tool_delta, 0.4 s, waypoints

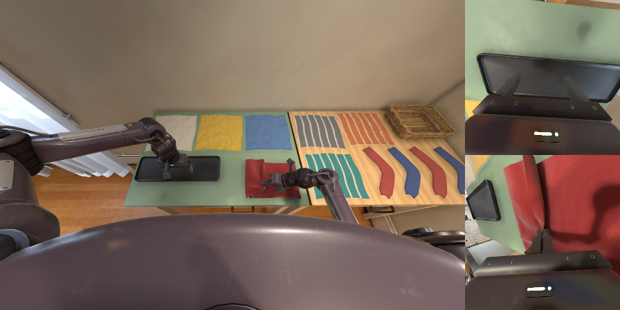R 159 742 260, -61 77 17, 78 62 0, 2. L -247 676 301, 0 100 0, -100 0 0, 91. Base. Head 0 60. Camera 1549, 0 87 49, 100 0 0

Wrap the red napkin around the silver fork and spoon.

R500500500500500500521 L500501500500500500499 B500500500 E500499
